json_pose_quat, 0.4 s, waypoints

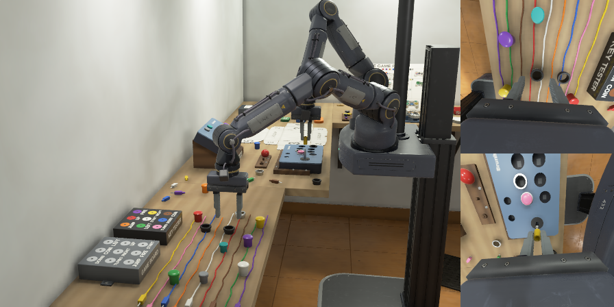R 308 -29 136, 0 0 -100, -100 0 0, 14. L 487 596 61, 0 0 -100, 100 1 0, 51. Base. Camera 197 1953 640, 20 -94 -28, -98 -20 -2
{"right": {"position": [0.308, -0.029, 0.136], "rotation": [0.001, 0.706, -0.708, 0.001], "gripper": 0.014}, "left": {"position": [0.487, 0.596, 0.061], "rotation": [0.001, -0.705, -0.709, 0.001], "gripper": 0.051}, "base": [0.000, 0.000, 0.000]}

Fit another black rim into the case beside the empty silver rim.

{"right": {"position": [0.308, -0.029, 0.132], "rotation": [0.002, 0.709, -0.705, 0.004], "gripper": 0.011}, "left": {"position": [0.487, 0.594, 0.047], "rotation": [0.002, -0.707, -0.707, 0.000]}}
